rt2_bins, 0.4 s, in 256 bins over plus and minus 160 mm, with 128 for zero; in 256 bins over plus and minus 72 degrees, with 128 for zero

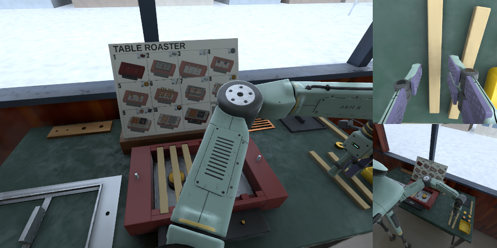R 446 -532 41, 0 0 -100, 3 -100 0, 38. Base. Camera 239 -14 478, 75 -13 -65, -17 -99 0

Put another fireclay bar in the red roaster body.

0 128 128 114 128 128 128 173 128 128 128
